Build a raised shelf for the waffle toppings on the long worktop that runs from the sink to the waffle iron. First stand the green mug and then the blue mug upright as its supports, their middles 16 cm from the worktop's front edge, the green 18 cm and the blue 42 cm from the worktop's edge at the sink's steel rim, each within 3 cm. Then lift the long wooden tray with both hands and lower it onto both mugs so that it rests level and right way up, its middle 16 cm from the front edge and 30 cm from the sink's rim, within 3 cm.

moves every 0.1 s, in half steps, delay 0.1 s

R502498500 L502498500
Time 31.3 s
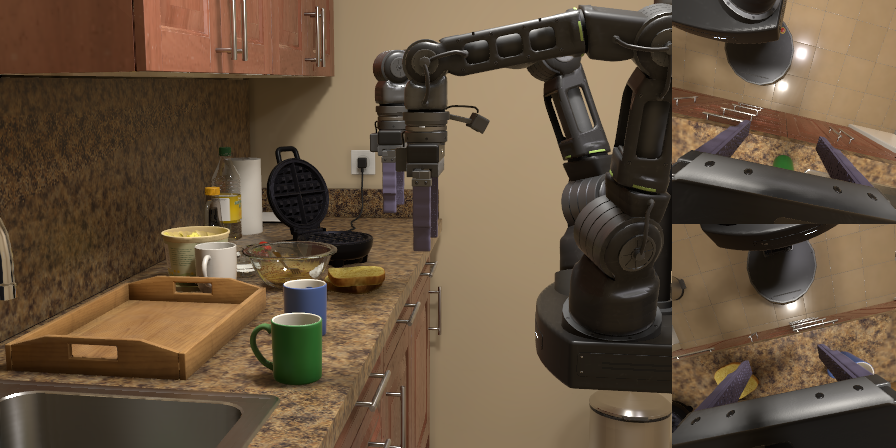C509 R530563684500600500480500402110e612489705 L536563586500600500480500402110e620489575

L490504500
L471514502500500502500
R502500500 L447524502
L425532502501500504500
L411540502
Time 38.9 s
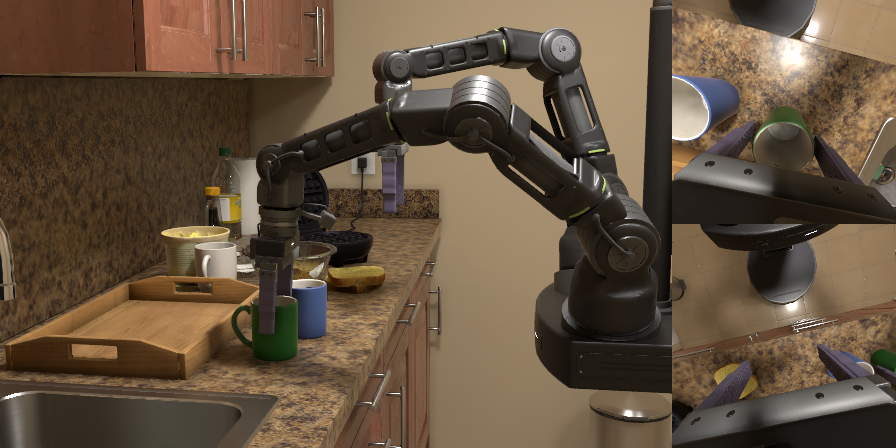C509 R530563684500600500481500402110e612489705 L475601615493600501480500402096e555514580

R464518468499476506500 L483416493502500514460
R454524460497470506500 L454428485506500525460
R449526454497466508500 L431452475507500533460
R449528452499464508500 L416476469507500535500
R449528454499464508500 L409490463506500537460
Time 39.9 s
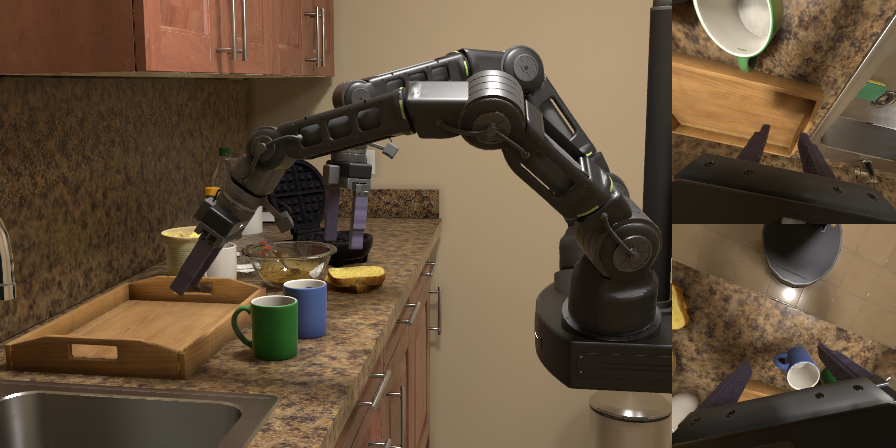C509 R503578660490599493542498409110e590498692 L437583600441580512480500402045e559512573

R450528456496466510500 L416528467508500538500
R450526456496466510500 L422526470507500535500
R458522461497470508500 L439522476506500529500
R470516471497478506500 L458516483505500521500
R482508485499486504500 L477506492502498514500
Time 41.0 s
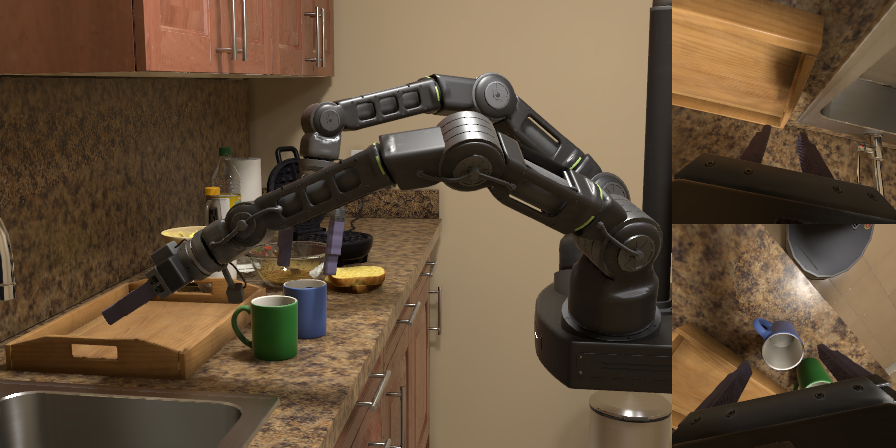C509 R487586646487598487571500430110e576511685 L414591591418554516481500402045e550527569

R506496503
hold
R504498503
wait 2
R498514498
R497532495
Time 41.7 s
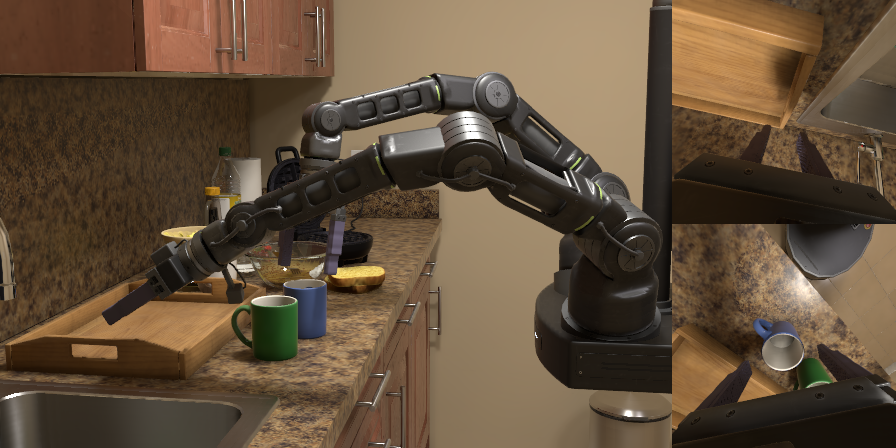C509 R488586646487598487571500430110e576511685 L414591591418554516481500402045e550527569

R499548496
R500558498
R502558500
R502546502
R504536503
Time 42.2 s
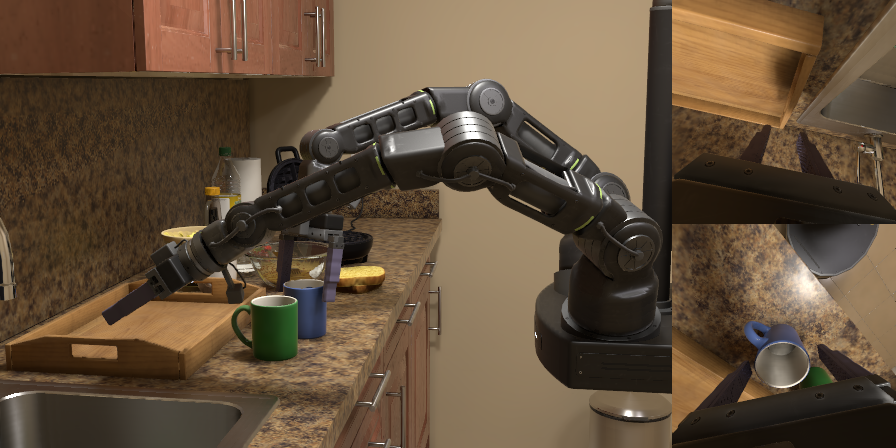C509 R486599645487598487571500430110e573514684 L414591591418554516481500402045e550527569

R504526503
R504512503
hold
R502498500
R502498500
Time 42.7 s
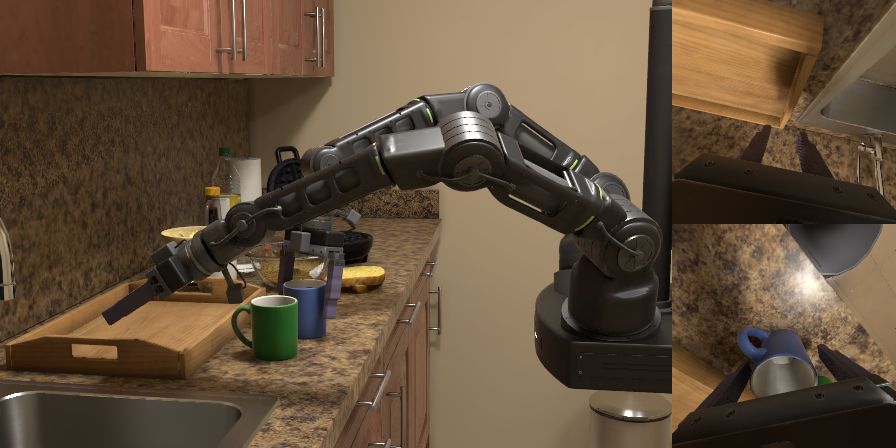C509 R487606645487598487571500430110e572515684 L414591591418554516481500402045e550527569

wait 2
R502498502500500502460
R502498502500500502460
R504498501500500500460
R504498501500500500460
R502498500500500500460
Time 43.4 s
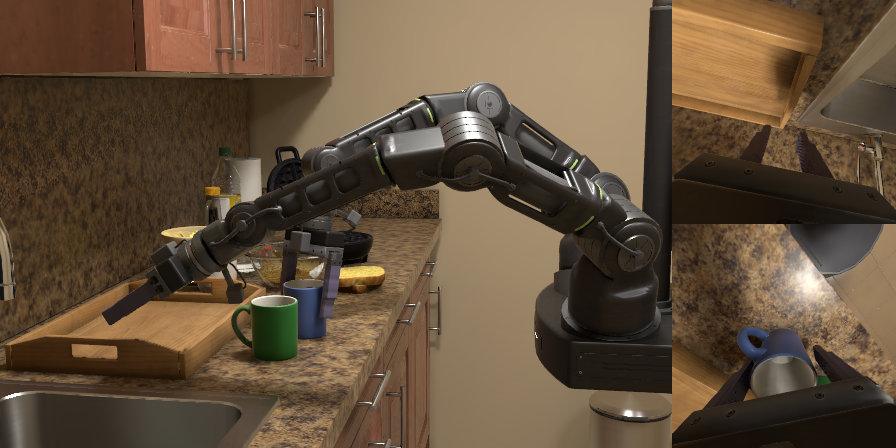C509 R487606645486598487571500430092e572515684 L414591591418554516481500402045e550527569

R502498502500500500460
R504500503498500500460
R504500503500500500490
R504488501500500500490
R504470501500500500490
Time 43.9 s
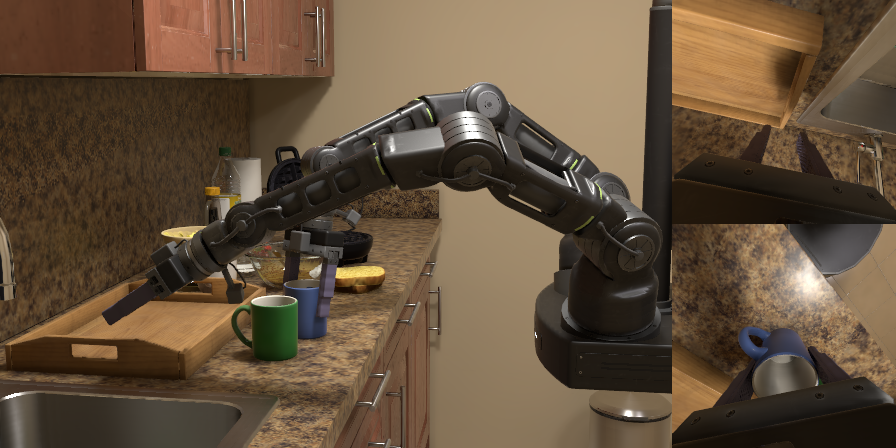C509 R487606645487598487571500430079e572515685 L414591591418554516481500402045e550527569

R500456502
R502456502
R504468501
R502484500
R502494502
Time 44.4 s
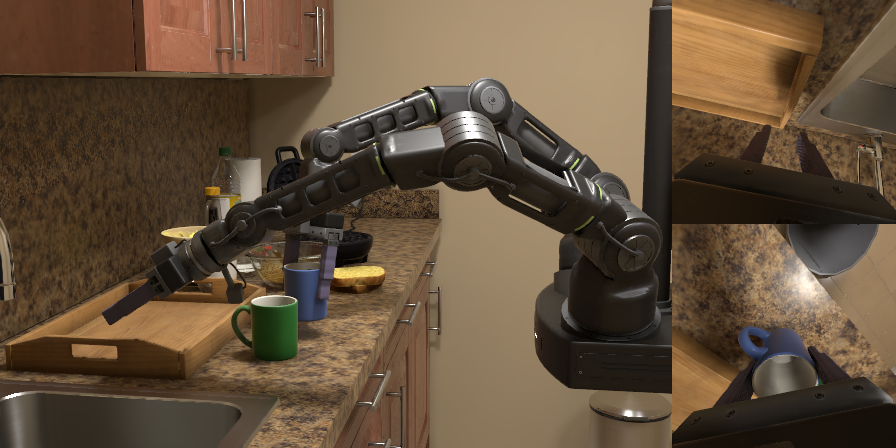C509 R487597645487598486571500430079e574513685 L414591591418554516481500402045e550527569

hold
hold
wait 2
R500496516500514500500
R497496532500528500500
R496496536500534500500
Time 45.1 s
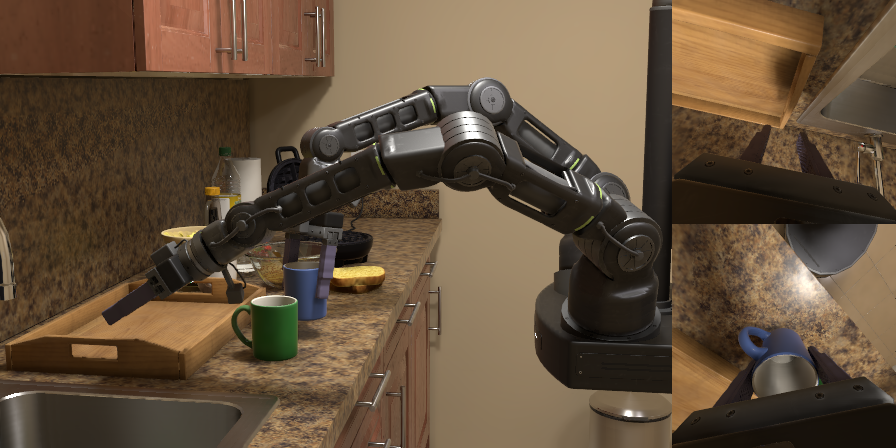C509 R486597647486598487568500427079e574513685 L414591591418554516481500402045e550527569

R496496536500534500500
R496496536500534500500
R496496538502534502500
R496496538502534502500
R496496538500534500500
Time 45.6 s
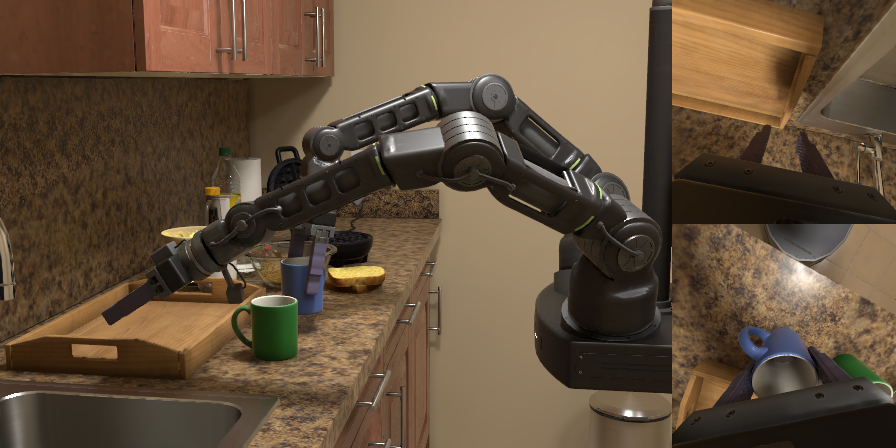C509 R484597657482598492540500408079e576511686 L414591591418554516481500402045e550527569

R496498538500534500500
R496498536500534500500
R496498536500534500500
R496500536500534500500
R497508534500534500500
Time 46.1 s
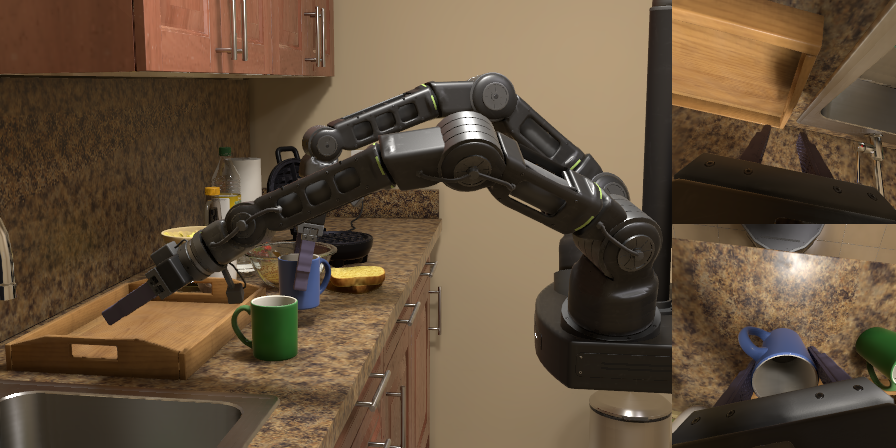C509 R482597667481598499508500400079e576510686 L414591591418554516481500402045e550527569

R497514530500532500500
R499522522502524500500
R502526514502516502500e492510487
R503524509500508502500e494508489
R503518505
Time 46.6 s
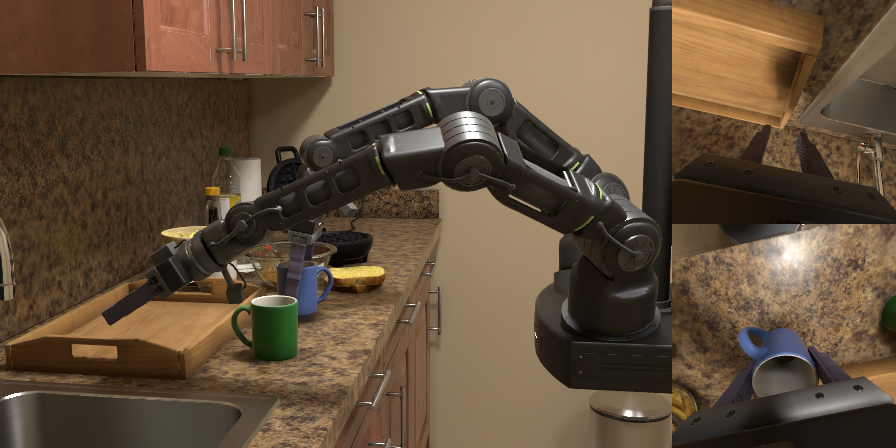C509 R481603673481598504482501402079e575512684 L414591591418554516481500402045e550527569

R504510503500500500500
hold
hold
R504500501500500500517
hold
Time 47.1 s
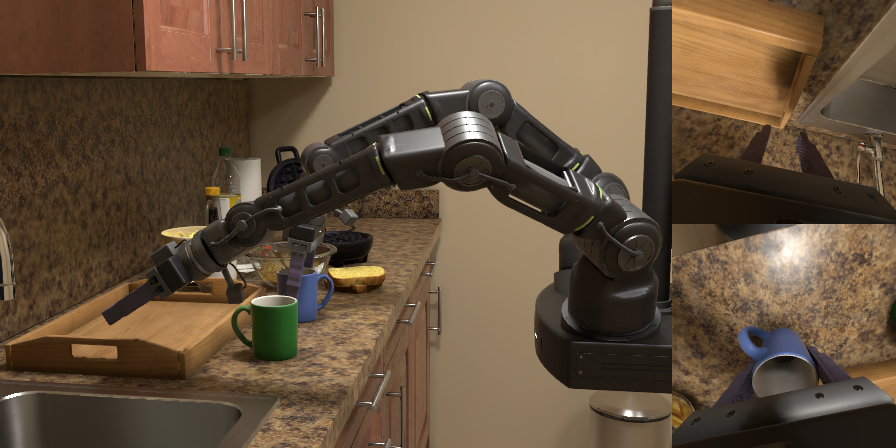C509 R481606674481598504480500402079e574513683 L414591591418554516481500402045e550527569

hold
hold
hold
hold
R502496502
R502480502
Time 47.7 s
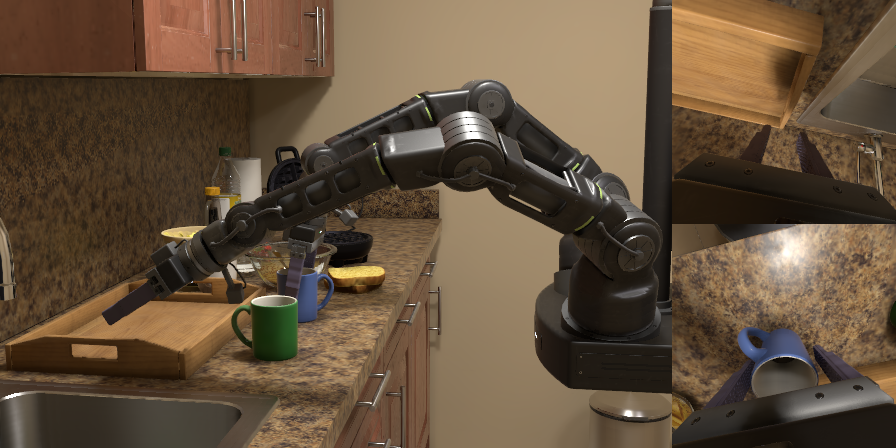C509 R481606674481598504480500402096e574513683 L414591591418554516481500402045e550527569

R502458502
R502434500500500502500
R499420504501500504460
R481420517504500515460
R460432534505500523460
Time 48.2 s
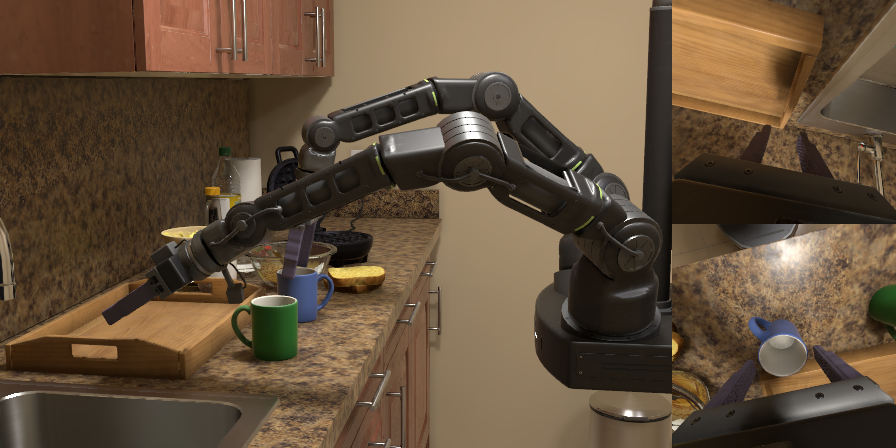C509 R480590674478597505481500402096e578509684 L414591591418554516481500402045e550527569

R441456552504500527500
R429486564506500529460
R427510568506500529463
R430524562506500529500
R439534555506500527500
